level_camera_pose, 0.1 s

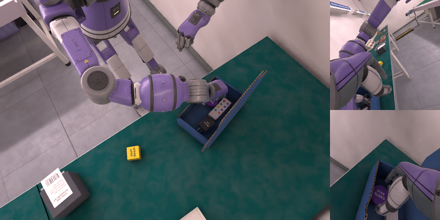R 111 784 371, -1 100 0, 82 1 57, 45, tips 15 6 124, 15 88 126, 7 43 74, -10 40 66. L 5 651 527, -19 97 -18, 69 26 68, 10, tips 15 -29 124, 15 -65 125, 7 -43 74, -10 -40 66. Base. Camera 830, -10 92 38, 99 10 0
R528696343499600500582501557045t500500500i500500500m500500500r500500500 L501663382481597482569526568010t500500500i500500500m500500500r500500500 B500500500

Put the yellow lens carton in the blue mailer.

R527684342499600500583501556045t500499500 L501663382482597482569526568010i500501500m500499499r500500499
